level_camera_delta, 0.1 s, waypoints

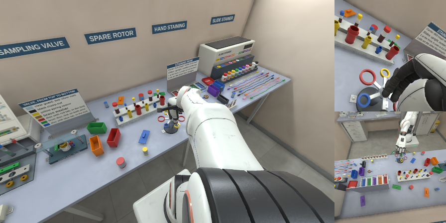R 37 563 507, 0 100 1, -18 -1 98, 26, tips 22 40 177, 33 86 176, 8 88 176, -14 57 94, -30 55 84. Base. Head -32 45. Camera 703, 0 70 71, 100 0 0

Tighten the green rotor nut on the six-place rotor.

R482501496499499500506t500500500i502507502m501506501r500500500l499501499 B500500500 E503500
